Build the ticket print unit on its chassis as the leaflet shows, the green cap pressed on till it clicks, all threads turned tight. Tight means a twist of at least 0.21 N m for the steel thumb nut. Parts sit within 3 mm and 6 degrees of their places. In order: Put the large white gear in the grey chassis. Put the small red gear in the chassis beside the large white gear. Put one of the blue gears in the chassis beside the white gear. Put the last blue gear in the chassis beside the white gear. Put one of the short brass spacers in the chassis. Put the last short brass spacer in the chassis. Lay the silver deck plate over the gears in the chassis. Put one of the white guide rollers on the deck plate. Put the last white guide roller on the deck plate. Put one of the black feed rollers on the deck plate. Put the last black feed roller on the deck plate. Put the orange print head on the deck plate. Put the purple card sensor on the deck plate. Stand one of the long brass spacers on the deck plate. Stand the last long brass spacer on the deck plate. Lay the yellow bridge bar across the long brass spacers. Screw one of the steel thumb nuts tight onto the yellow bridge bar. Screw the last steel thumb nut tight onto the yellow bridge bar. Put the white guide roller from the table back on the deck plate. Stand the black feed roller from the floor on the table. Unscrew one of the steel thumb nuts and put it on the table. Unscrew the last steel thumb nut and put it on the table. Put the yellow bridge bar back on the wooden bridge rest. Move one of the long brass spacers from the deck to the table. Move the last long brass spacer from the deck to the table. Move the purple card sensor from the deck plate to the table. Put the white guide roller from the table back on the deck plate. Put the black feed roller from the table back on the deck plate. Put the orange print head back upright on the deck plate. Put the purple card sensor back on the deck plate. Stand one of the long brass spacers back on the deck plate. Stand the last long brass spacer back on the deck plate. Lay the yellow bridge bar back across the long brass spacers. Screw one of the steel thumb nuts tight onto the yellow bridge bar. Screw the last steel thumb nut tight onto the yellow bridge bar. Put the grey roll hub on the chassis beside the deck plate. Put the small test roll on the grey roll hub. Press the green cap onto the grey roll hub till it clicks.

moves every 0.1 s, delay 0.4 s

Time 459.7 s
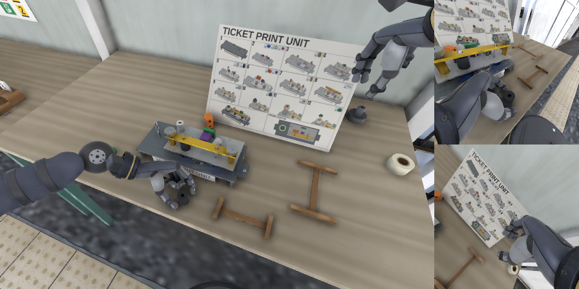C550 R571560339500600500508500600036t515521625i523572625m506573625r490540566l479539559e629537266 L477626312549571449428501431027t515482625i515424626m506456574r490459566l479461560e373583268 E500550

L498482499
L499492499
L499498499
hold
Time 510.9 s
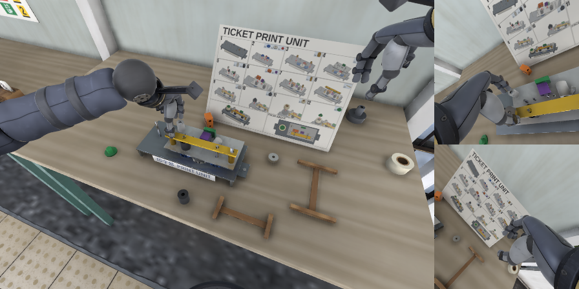C550 R571559339500600500508500600036t515521625i523572625m506573625r490540566l479539559e629537267 L469602358500600500489500401059t519501624i524427626m507427626r490460566l479461560e391565299 E500550

L497501491t492465495
L508501492t494470494
L515500495
L519499500t504483496
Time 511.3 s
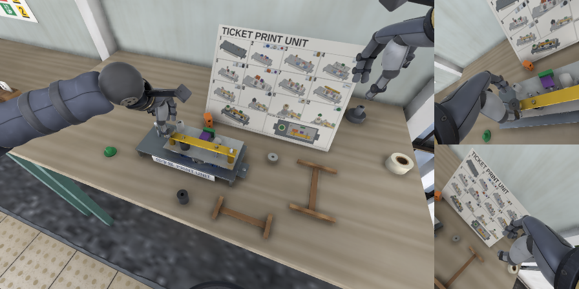C550 R571559339500600500508500600036t515521625i523572625m506573625r490540566l479539559e628537267 L464602355500600500489500401048t522490625i524427626m507427626r490460566l479461560e386565295 E500550

L518499507t510486497e521498518
R500501500 L515499513t514487498
L511499517t520485498
L505499518t524480498
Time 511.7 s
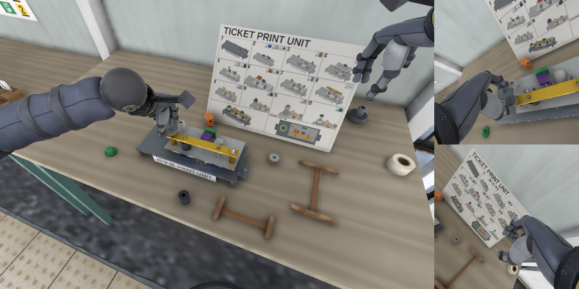C550 R572559339500600500508500600036t515521625i523572625m506573625r490540566l479539559e630537266 L467602351499600500489500401029t501471622i524427626m507427626r490460566l479461560e388566295 E500550

L500499516t528477498
R503503501 L495501509t527484498
L487501499t511504502
L481499490t497516504
